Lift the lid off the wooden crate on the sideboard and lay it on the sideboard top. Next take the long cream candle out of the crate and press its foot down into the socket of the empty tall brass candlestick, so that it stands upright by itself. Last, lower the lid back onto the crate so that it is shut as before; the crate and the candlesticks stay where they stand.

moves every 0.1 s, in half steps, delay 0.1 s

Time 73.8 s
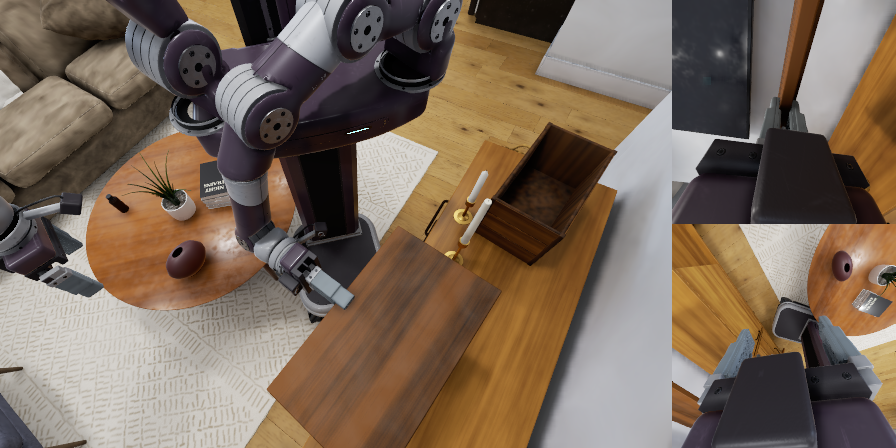C561 R377628301499600501435499576094e400516337 L493641285578500438500600500014e461578340

L528500500497512497500
L542500500499514499500
L554502500499518499500
L564502502497522497500
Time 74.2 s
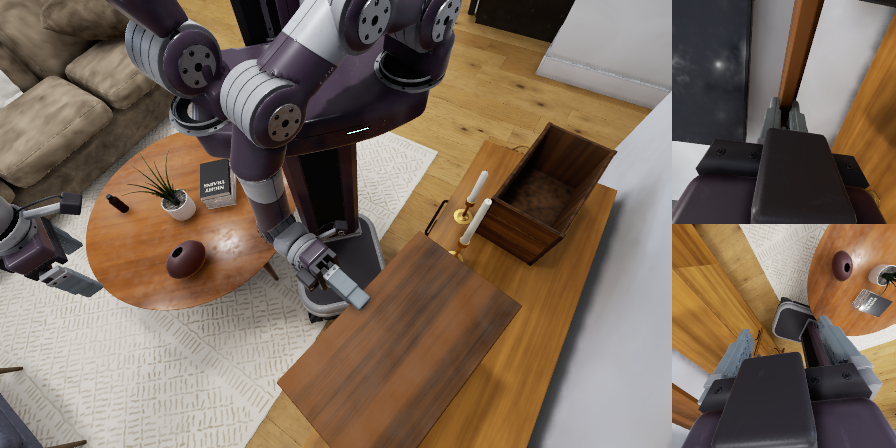C561 R377628301499600501435499576094e400516337 L502641284569500428500600500014e466575338

L568502503497522497500
L564500505497520497500
L555500508499518499500
L549500510500516497500
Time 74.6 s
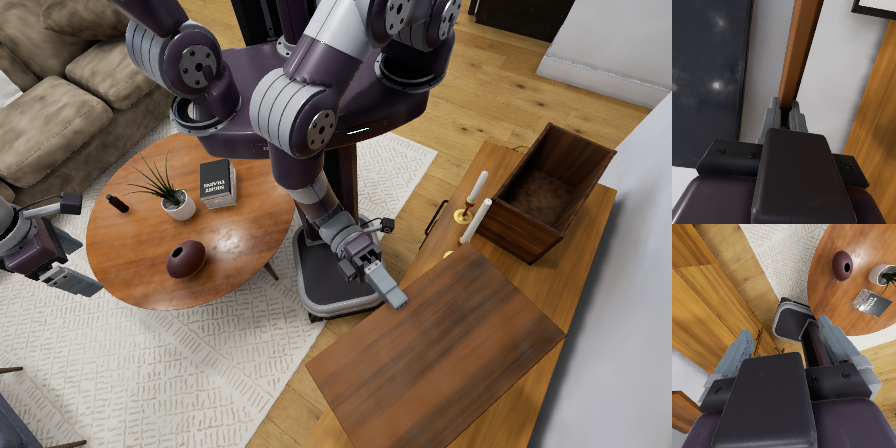C561 R377628301499600501435499576094e400516337 L516641284556499417500600499014e474574333

L545500512497514497500
L541498510497514497500
L540500512499512499500
L535500513497510500500
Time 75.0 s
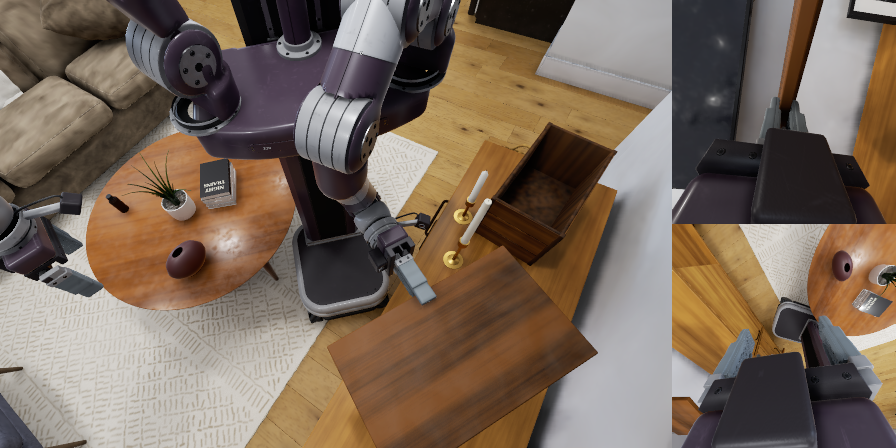C561 R377628301499600501435499576094e400516337 L528641286543500410500600500014e491576325

L530498513497508500500
L525498512499506499500e599496484
L524498513497506497500e603496494
L523498514496508499500e606496497
